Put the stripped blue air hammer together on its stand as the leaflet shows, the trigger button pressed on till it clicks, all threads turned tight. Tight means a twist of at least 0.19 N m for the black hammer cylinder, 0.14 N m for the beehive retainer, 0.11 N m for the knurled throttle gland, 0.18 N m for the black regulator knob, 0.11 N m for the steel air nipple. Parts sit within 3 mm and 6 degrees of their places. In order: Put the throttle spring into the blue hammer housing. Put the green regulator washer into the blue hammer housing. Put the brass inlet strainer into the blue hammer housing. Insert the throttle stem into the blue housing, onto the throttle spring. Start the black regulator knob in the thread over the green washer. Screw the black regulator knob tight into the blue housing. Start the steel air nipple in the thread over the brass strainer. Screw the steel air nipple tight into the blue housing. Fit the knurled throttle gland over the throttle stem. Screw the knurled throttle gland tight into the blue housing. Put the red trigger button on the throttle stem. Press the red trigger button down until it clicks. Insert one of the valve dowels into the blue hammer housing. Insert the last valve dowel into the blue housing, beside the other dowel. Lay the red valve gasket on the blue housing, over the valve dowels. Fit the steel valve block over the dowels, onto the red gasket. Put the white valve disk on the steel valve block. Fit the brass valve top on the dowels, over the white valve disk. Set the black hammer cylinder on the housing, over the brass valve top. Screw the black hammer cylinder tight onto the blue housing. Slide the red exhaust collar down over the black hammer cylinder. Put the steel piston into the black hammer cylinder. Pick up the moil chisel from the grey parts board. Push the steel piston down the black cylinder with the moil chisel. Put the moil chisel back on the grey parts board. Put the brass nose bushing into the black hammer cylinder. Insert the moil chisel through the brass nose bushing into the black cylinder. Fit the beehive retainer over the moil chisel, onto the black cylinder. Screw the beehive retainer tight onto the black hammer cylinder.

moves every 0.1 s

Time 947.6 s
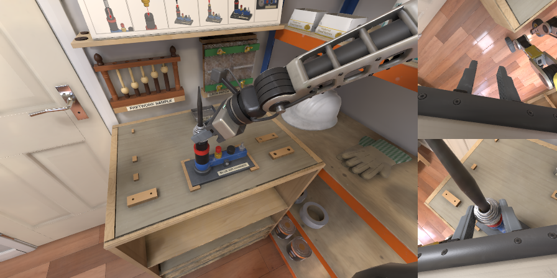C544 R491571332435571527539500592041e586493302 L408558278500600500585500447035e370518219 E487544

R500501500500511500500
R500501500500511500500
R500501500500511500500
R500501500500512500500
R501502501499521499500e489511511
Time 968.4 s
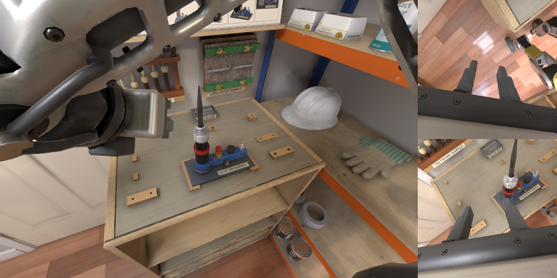C543 R473543307505571571600500493053e532482301 L408557278500600500585500447035e370518219 E487544

R495495497
hold
hold
hold
hold
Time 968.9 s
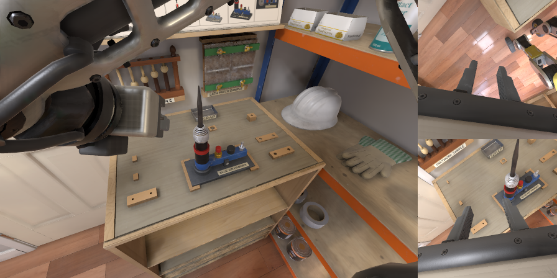C544 R472542307505571570600500493053e531482300 L408558278500600500585500447035e370518219 E487544

hold
hold
hold
hold
hold
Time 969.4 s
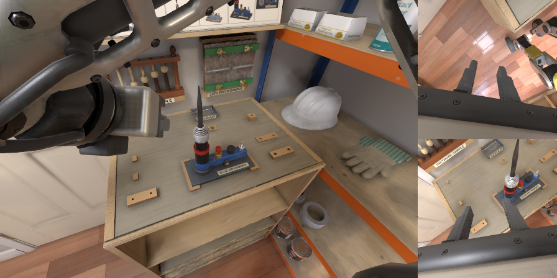C544 R472542307505571570600500493053e531482300 L408558278500600500585500447035e370518219 E487544

done
